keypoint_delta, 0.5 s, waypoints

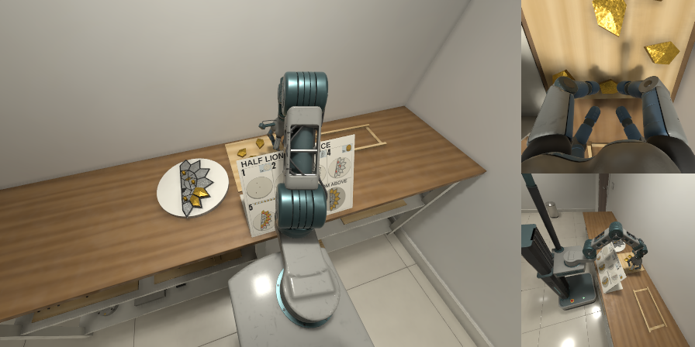R 98 667 682, 0 100 0, 49 0 87, 48, tips 0 -33 158, 34 0 158, 0 34 158, -34 0 158. Base. Camera 741, 0 79 62, 100 0 0

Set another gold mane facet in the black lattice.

R500550500498499496501499504i500500500m500500500r500500500 B500500500
